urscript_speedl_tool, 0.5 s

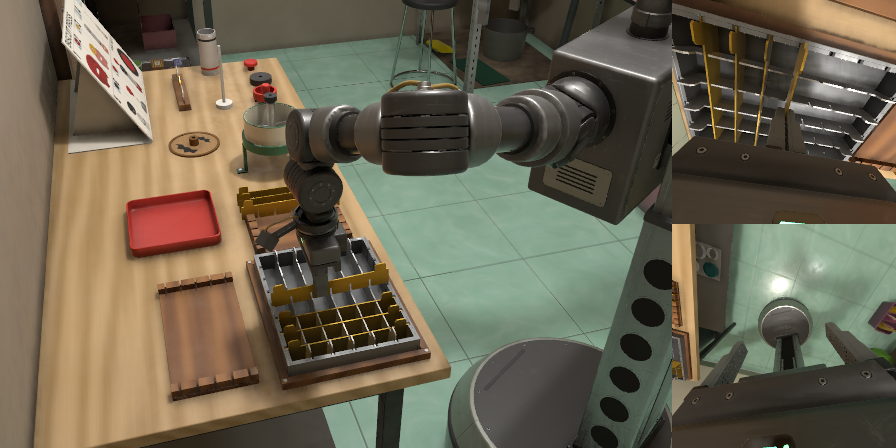R 338 493 1450, 0 100 0, 68 0 73, 110. L -22 771 901, 5 100 1, -27 0 96, 1. Camera 826, 0 58 81, 100 0 0

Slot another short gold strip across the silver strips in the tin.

speedl(in_tool([0.000, 0.000, 0.000, 0.00, 0.00, 0.00]), a=5) # right
rq_move(0) # right
speedl(in_tool([-0.001, 0.000, 0.024, 0.00, 0.08, 0.00]), a=5) # left
rq_move(254) # left
